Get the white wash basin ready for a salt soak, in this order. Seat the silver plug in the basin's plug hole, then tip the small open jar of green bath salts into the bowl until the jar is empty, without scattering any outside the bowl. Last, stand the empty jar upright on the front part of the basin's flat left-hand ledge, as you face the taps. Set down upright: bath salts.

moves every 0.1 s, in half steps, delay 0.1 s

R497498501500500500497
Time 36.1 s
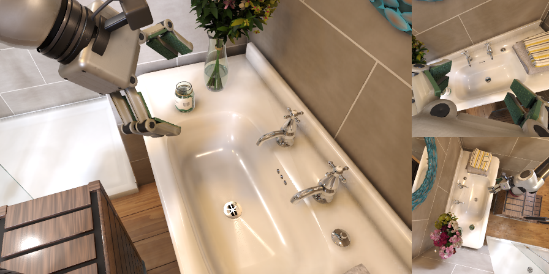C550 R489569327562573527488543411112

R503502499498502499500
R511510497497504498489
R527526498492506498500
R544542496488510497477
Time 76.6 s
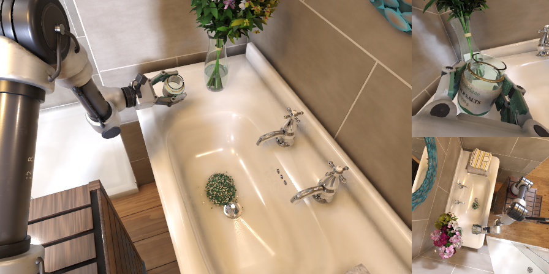C550 R475654432585517551543537417066

R459516548443476466500
R468530537461482476500
R477540526479490485500
R487538513
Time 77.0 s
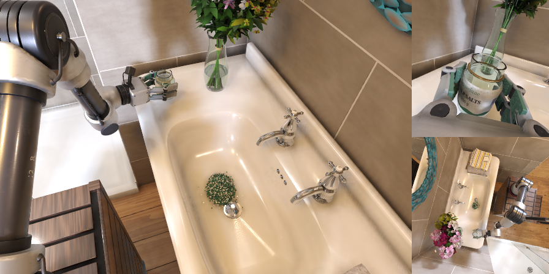C550 R468660440581518556556503417066

R493526503498498499500
R498510499
hold
hold
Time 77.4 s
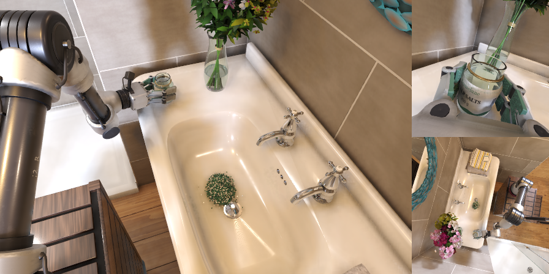C550 R467664442580518557558500418066

R499500497500500500537
hold
hold
hold
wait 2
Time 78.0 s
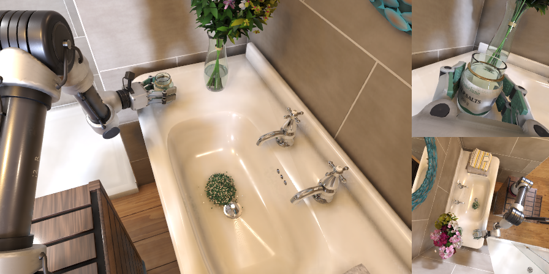C550 R467665442580518557558500418089

R500496496
hold
R494494494
R484492488
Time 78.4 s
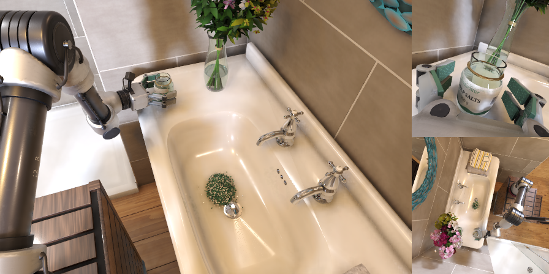C550 R467665441580518557558500418104

R466486475500502500506
R447476461499502502500
R433462453494500506509
R430444449488500512500
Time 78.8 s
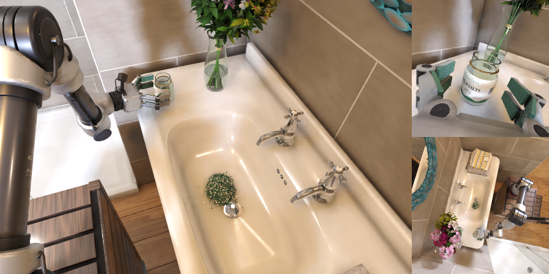C550 R459662436580519556557500418110

R436432452487502518500
R445428460484502523500
R459438471487500522500
R473456479491500515500
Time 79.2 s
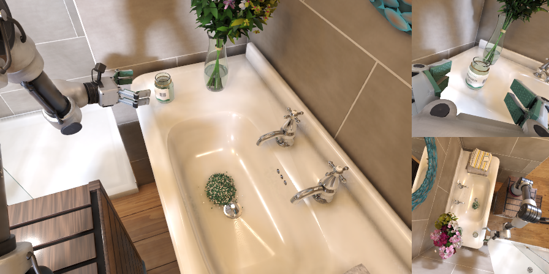C550 R446648427577535553557499418112

R484474488495500509500
hold
hold
hold
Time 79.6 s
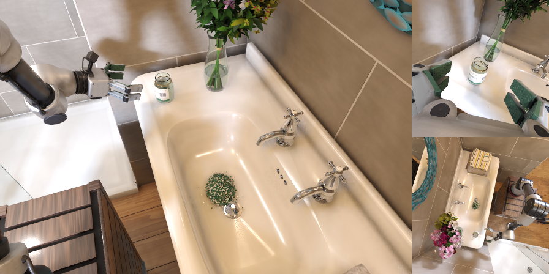C550 R444644425575541552558500418112

hold
hold
hold
hold
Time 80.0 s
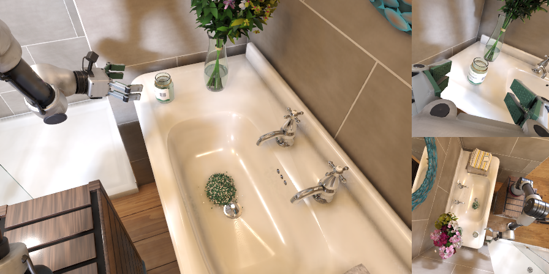C550 R444644425575541552558500418112

hold
hold
hold
